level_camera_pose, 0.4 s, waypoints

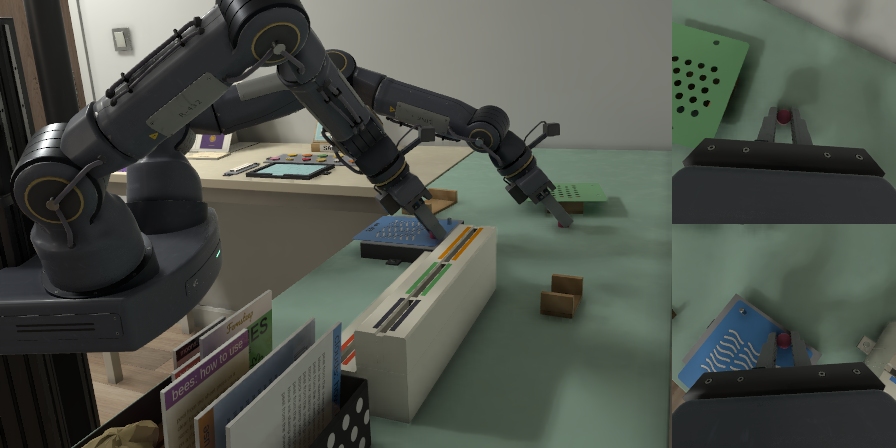R 147 346 1074, 56 82 14, 24 0 -97, 20. L 400 372 1176, 63 78 -4, -5 0 -100, 19. Base. Camera 390, -2 29 96, 100 7 0
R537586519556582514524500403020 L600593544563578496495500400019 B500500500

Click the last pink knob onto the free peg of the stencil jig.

R537586519556582514524500403045 L600593544563578496495500400000
